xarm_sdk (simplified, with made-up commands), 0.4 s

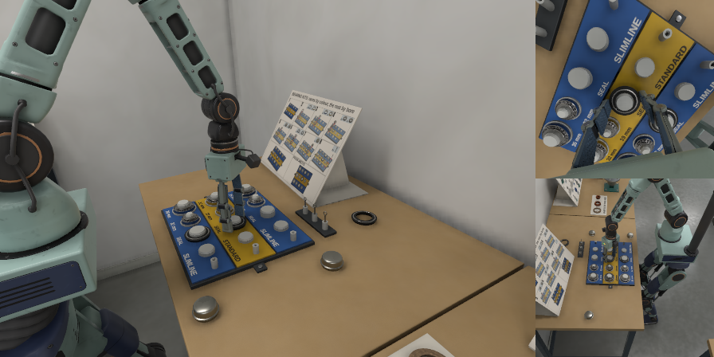R 403 86 23, 0 0 -100, -72 -70 0, 62. Base. Camera 188 -591 435, 39 83 -40, 89 -45 -6
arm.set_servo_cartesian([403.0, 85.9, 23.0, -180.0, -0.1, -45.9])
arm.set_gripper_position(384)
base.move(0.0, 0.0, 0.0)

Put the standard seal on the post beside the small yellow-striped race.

arm.set_servo_cartesian([403.0, 85.9, 23.7, -180.0, -0.1, -45.9])
arm.set_gripper_position(457)
base.move(0.1, 0.0, 0.0)
